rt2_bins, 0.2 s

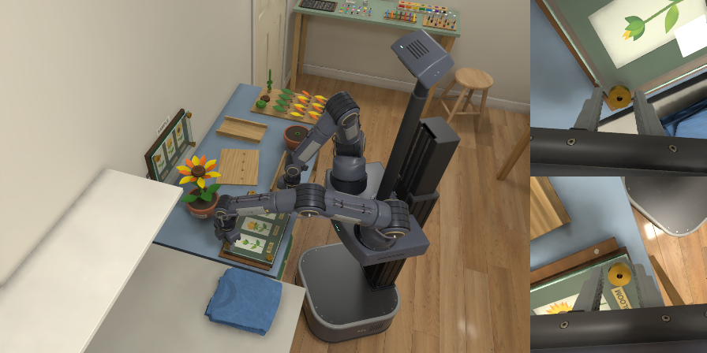R 328 -118 52, 0 0 -100, -67 74 0, 35. L 619 44 54, 1 1 -100, -44 90 0, 35. Base. Camera 697 914 1335, -17 -67 -72, -98 22 2

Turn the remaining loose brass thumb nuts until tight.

0 128 127 137 128 128 133 173 128 129 137 128 128 130 174 128 128 128
